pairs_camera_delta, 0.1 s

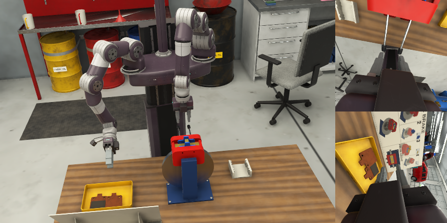R -280 254 1733, 8 84 -54, -4 -53 -84, 29. L 77 37 1766, 6 78 62, -100 9 -2, 43. Base. Camera 1311, -6 -84 -54

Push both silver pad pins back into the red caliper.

R: position x=+0 y=+0 z=+0 | L: position x=+1 y=+3 z=+26 rotation rx=+1.6 ry=+0.2 rz=+0.4 | base forward=+0 left=+0 turn_left=+0.0
